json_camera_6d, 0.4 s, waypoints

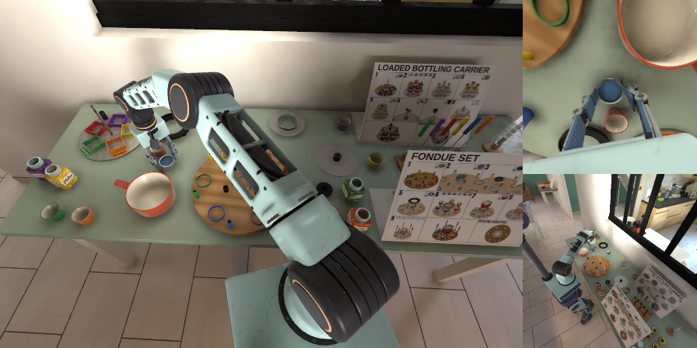R -353 -54 898, 1 56 83, -73 57 -38, 57. Base. Camera 751, 0 -56 -83
{"arm": {"position": [-0.353, -0.054, 0.898], "rotation": [0.687, 0.597, -0.414, -0.726, 0.572, -0.381], "gripper": 0.057}, "base": [0.000, 0.000, 0.000]}

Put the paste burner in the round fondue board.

{"arm": {"position": [-0.340, -0.071, 0.866], "rotation": [0.694, 0.592, -0.410, -0.720, 0.577, -0.385], "gripper": 0.047}, "base": [0.000, 0.000, 0.000]}
